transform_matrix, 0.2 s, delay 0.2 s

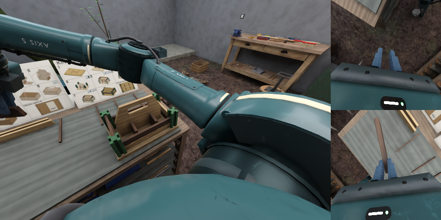R 562 117 283, 23 36 -91, 83 -56 -1, 11. L 327 591 174, 10 -10 -99, -98 -17 -8, 20. Base. Head -43 43. Camera 90 -56 489, 54 -49 -68, -68 -74 0
right matrix: 0.508 0.829 0.232 0.562 0.749 -0.559 0.356 0.117 0.425 -0.007 -0.905 0.283; gripper: 0.011
left matrix: 0.158 -0.983 0.098 0.327 -0.980 -0.168 -0.103 0.591 0.118 -0.080 -0.990 0.174; gripper: 0.020
base: 0.000 0.000 0.000
head: -0.742 0.750

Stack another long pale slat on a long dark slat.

right matrix: 0.508 0.830 0.232 0.562 0.749 -0.558 0.356 0.116 0.425 -0.007 -0.905 0.283; gripper: 0.000
base: -0.005 0.022 -0.207
